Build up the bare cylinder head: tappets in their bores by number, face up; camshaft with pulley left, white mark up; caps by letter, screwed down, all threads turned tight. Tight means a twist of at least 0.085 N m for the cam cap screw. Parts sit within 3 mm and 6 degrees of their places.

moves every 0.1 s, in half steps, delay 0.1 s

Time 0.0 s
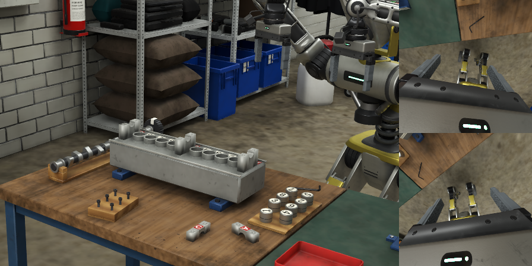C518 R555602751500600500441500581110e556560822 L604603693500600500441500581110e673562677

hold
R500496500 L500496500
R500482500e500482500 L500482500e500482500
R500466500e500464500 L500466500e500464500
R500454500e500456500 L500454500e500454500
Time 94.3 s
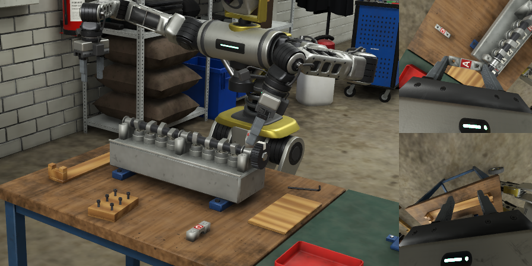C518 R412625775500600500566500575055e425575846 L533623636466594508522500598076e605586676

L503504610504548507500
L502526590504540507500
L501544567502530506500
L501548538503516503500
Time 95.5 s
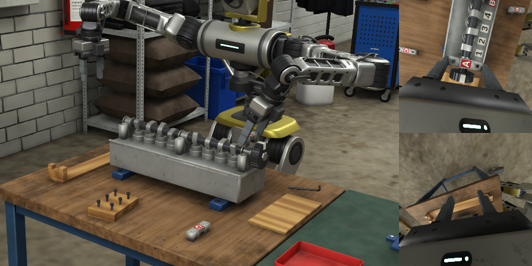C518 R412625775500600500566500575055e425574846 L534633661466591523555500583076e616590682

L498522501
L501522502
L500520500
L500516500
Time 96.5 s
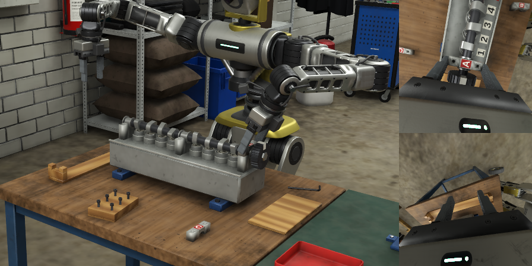C518 R412625775500600500566500575055e425574846 L534640661466591523555499583076e616591682

hold
hold
L497502500500500500500
L502490499
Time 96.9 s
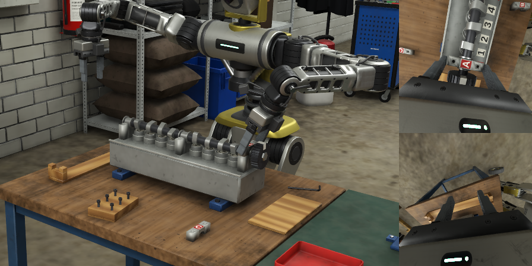C518 R412625775500600500566500575055e425575846 L534640661466591523556500583084e616592682

L509476495
L514452491
L512424493498502501500
L502424514491520502504e493480498
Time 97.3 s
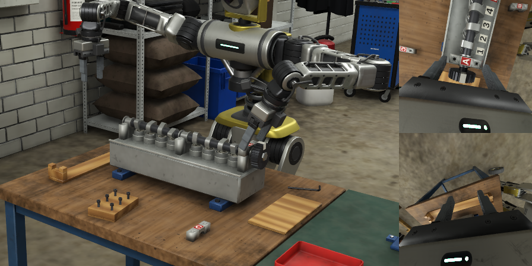C518 R412625775500600500566500575055e425574846 L535635660466591523556500583084e617591682

L483452548480548504500e495482497
L471482571471568506500
L468498580468576506500
L466502581470578505500
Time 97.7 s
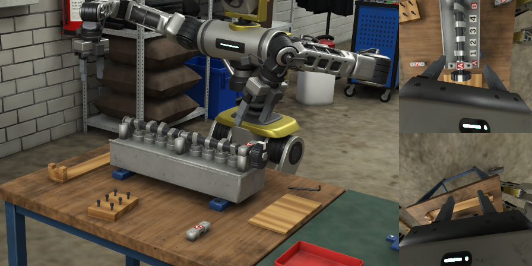C518 R412625775500600500566500575055e425574846 L533624668470593520578512562088e616588682

L465504579473578505500
L466506578474578503500
L468506580476578502500e452486477
L466508581477580501500e443482475
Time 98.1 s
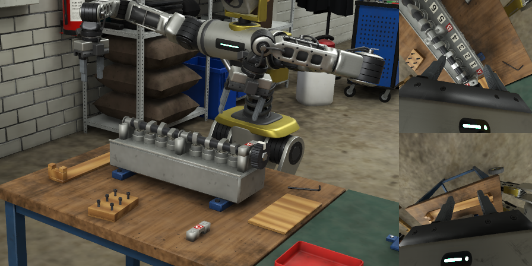C518 R412625775500600500566500575055e425574846 L526624686477596515597523504088e609587678

L466510581480580501500
L466512578482580500500
L468514577482580500500
L468516580483580499500
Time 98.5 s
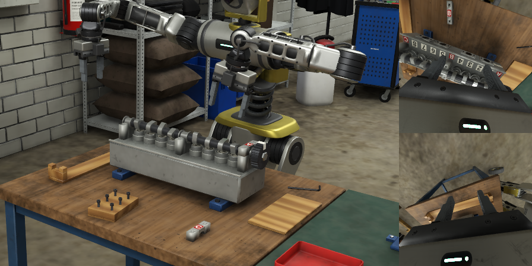C518 R412625775500600500566500575055e425574846 L519626703484598511581519445088e594583673

L466518578485580497500e393488491
L468522577486582496500e389486499
L467524575486582496500e386492507
L468528577488580495500e382502515
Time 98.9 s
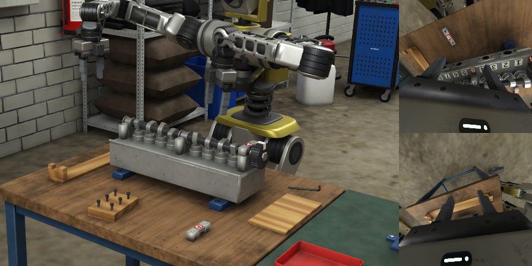C518 R412625775500600500566500575055e425574846 L512630720492599506534508406088e572581671

L468532577491580492500e383508525
L472542566494572492500e401516528
L480558548496554495500e428526527
L488570529499532498500
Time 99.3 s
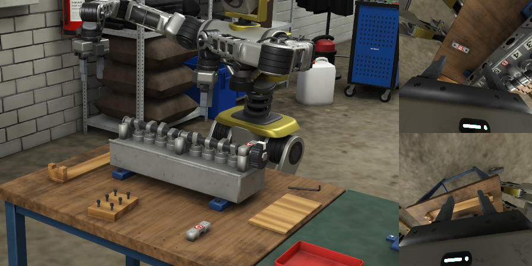C518 R412625775500600500566500575055e425574846 L505638736499600501477500403088e547582676

L495576512
L500578503500502500500
L502580499
L500570500
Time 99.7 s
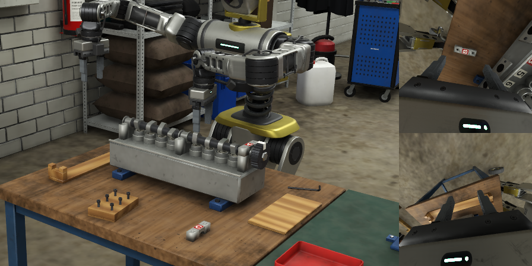C518 R412625775500600500566500575055e425574846 L504654740501600500463500407088e541591678

L500554500
L500532500
hold
L500502500
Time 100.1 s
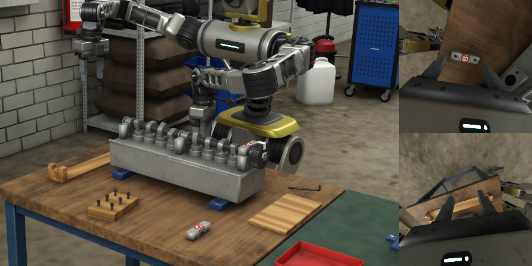C518 R412625775500600500566500575055e425574846 L504666740500600500463500407088e540599679

hold
hold
L500512500
L500526500
L500534500
